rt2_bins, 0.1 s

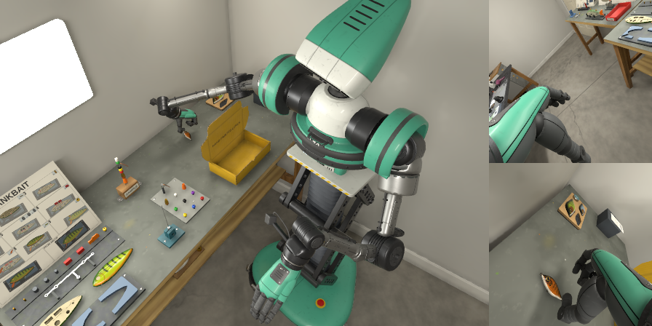R 111 -699 50, 0 10 -100, -99 -11 -1, 24, tips 17 20 106, 17 74 107, 6 43 74, -10 40 66, -21 39 60. L 498 195 281, 0 0 -100, -100 0 0, 96, tips 15 12 123, 21 -106 124, 4 -106 125, -13 -107 122, -28 -104 102. Base. Camera 811 474 1230, -45 -51 -73, -72 69 -4

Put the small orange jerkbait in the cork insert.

0 128 127 124 125 127 116 192 128 128 128 128 128 128 128 128 128 128 128 128 128 128 128 128 128 128 128 128 128 0 128 128 128 128 128 128 128 128 128 128 128 128 128 128 128 128 128 128
